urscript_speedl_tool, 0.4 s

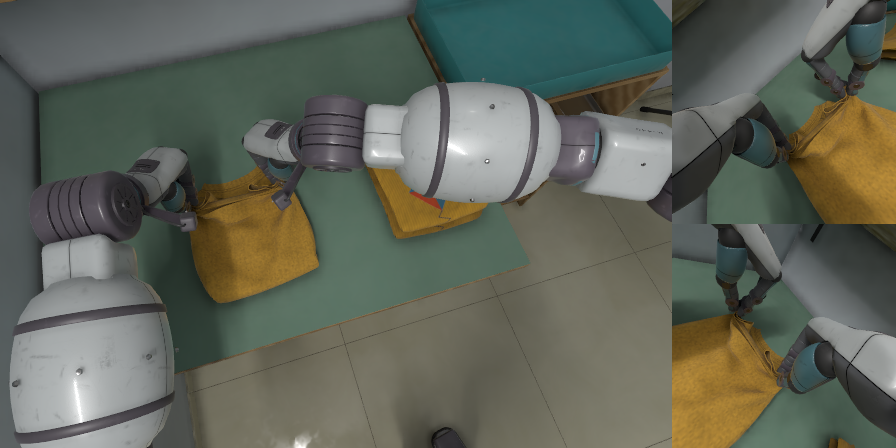R -93 633 350, 0 100 0, -74 0 67, 0, tips 19 48 154, 25 65 155, 6 62 154. L -248 630 297, 1 100 0, 2 0 -100, 0, tips 15 -51 153, 27 -65 155, 6 -63 155. Base. Camera 721, 2 93 38, 100 -2 0

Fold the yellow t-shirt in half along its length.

speedl(in_tool([-0.026, 0.052, 0.056, 0.10, 0.03, 0.00]), a=5) # right
rq_move(255) # right
set_thumb([0.000, 0.000, 0.000]) # right
set_index([0.000, 0.000, 0.000]) # right
set_middle([0.000, 0.000, 0.000]) # right
speedl(in_tool([-0.020, -0.055, 0.055, -0.09, 0.04, 0.00]), a=5) # left
rq_move(255) # left
set_thumb([0.000, 0.000, 0.000]) # left
set_index([0.000, 0.000, 0.000]) # left
set_middle([0.000, 0.000, 0.000]) # left
set_base([0.000, 0.000, 0.000])
